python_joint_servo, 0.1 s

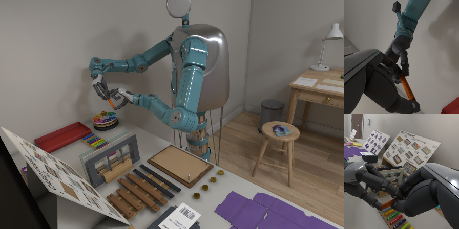R joints 64 0 -41 56 87 -79 -30, 493 86 1064, -40 33 -85, 28 93 23, 3, tips 15 36 124, 24 53 126, 6 54 125. L joints 23 42 -62 123 -62 -48 80, 474 97 1040, 87 -14 -47, -41 33 -85, 45, tips 15 -5 124, 16 -85 125, 6 -45 63. Torso joints 381. Base. Camera 235 1212 1496, -6 -89 -46, -99 11 -8
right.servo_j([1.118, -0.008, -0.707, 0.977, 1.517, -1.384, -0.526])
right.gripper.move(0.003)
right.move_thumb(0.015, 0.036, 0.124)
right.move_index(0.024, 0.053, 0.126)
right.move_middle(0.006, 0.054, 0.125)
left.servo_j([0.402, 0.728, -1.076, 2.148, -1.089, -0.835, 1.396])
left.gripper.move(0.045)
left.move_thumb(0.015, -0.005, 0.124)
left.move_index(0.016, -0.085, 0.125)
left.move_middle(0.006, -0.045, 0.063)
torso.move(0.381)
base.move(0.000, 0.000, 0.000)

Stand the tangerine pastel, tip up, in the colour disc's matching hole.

right.servo_j([1.121, -0.011, -0.707, 0.966, 1.517, -1.384, -0.533])
right.gripper.move(0.000)
right.move_thumb(0.015, 0.043, 0.122)
right.move_index(0.022, 0.048, 0.124)
right.move_middle(0.006, 0.051, 0.123)
left.servo_j([0.403, 0.727, -1.076, 2.142, -1.092, -0.832, 1.401])
left.gripper.move(0.030)
left.move_thumb(0.015, -0.012, 0.124)
left.move_index(0.016, -0.079, 0.125)
left.move_middle(0.006, -0.045, 0.062)
